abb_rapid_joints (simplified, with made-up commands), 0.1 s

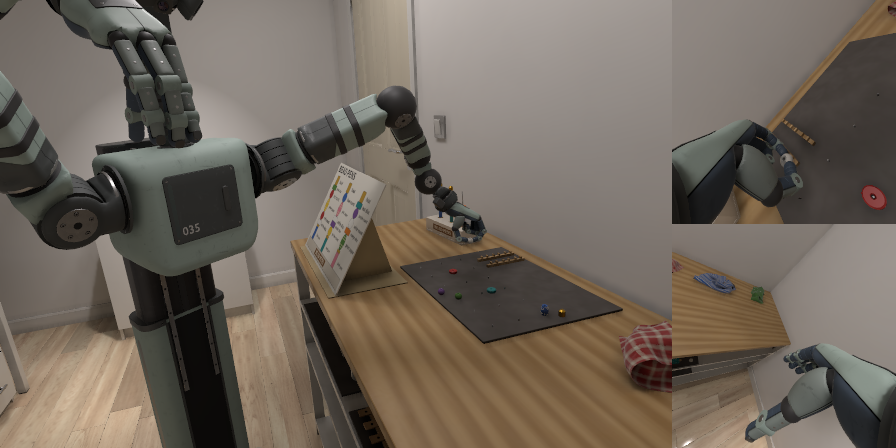R joints 158 27 53 78 75 -32 -44, 517 -221 467, 0 0 -100, 100 0 0, 81, tips 13 -10 103, 18 89 104, 3 90 105, -11 90 102. L joints 121 39 -68 96 -54 18 4, 318 638 66, 14 -12 -98, -67 -75 0, 4, tips 15 -27 90, 15 -50 91, 5 -37 54, -9 -35 49. Torso joints 730. Base. Camera 886 -377 482, -70 65 -28, 70 71 -9
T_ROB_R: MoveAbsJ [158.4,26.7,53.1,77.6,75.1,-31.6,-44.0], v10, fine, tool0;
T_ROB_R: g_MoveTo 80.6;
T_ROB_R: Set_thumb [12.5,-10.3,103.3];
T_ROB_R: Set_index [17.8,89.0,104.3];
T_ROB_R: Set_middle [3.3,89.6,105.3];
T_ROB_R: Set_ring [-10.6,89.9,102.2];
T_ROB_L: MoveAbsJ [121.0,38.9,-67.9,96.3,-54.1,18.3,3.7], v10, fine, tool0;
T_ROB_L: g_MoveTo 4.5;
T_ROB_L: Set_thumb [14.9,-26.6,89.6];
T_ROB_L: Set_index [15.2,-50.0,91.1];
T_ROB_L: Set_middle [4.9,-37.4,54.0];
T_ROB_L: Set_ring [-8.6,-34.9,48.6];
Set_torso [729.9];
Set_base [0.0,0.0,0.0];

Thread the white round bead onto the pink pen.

T_ROB_R: MoveAbsJ [158.3,26.6,53.1,77.6,75.1,-31.6,-43.9], v10, fine, tool0;
T_ROB_L: MoveAbsJ [125.7,40.8,-75.7,92.6,-55.4,13.5,8.4], v400, fine, tool0;
T_ROB_L: g_MoveTo 0.0;
T_ROB_L: Set_thumb [15.3,-29.5,88.5];
T_ROB_L: Set_index [16.0,-47.0,89.6];
T_ROB_L: Set_middle [4.9,-37.5,53.9];
T_ROB_L: Set_ring [-8.6,-34.9,48.5];
